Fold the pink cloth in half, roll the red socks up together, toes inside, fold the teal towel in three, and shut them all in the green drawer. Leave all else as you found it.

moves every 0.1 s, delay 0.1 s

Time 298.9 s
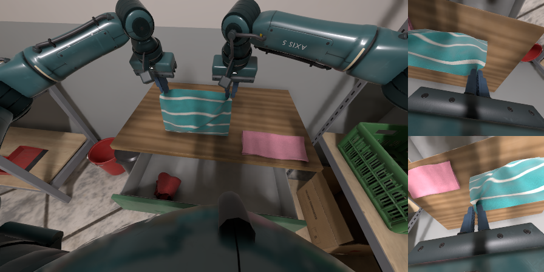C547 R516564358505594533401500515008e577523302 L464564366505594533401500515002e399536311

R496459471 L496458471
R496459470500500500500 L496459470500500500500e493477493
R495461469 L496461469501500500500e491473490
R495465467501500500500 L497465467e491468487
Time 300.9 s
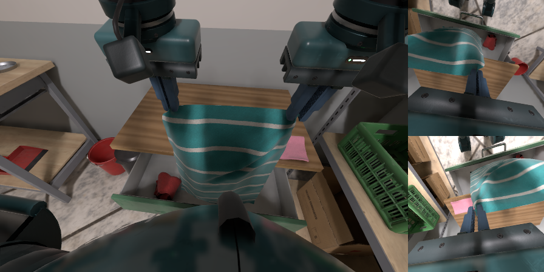C547 R537543302503598519401500514008e606508278 L484543309503598519401500515002e408503308

R505509498497500500500 L505508498498500500500
L502504499
R501501500
hold
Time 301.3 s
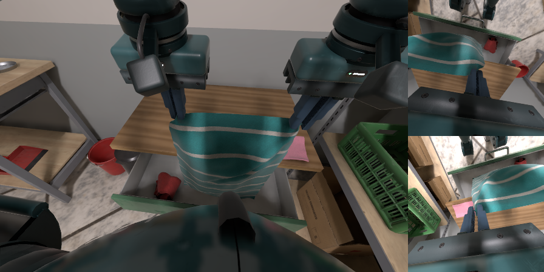C547 R538546301503599517401501514008e608510277 L485546309503598517401500515002e410504309

hold
hold
hold
hold
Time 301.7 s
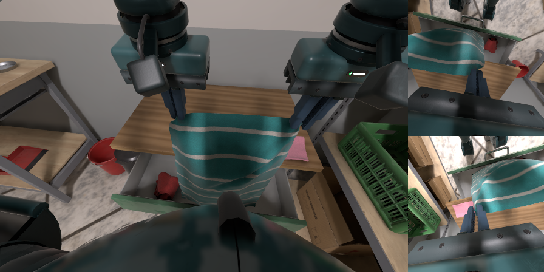C547 R538546301503599517401501514008e608510277 L485546309503598518401500515002e410504309

hold
hold
hold
hold
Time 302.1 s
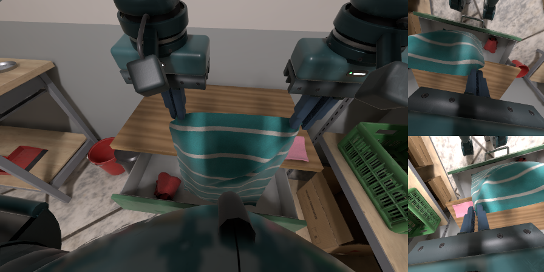C547 R538546301503599517401501514008e608510277 L485546309503598518401500515002e410504309

hold
hold
hold
hold
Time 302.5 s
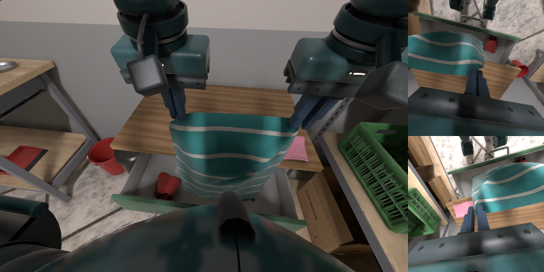C547 R538546301503599517401501514008e608510277 L485546309503598518401500515002e410504309

hold
hold
hold
hold
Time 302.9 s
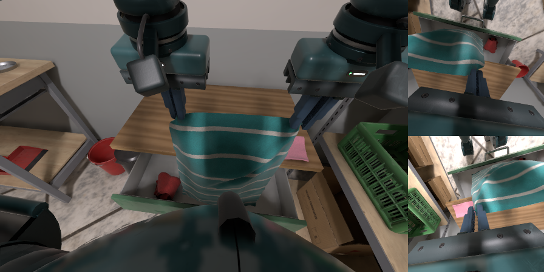C547 R538546301503599517401501514008e608510277 L485546309503598518401500515002e410504309

hold
hold
hold
hold
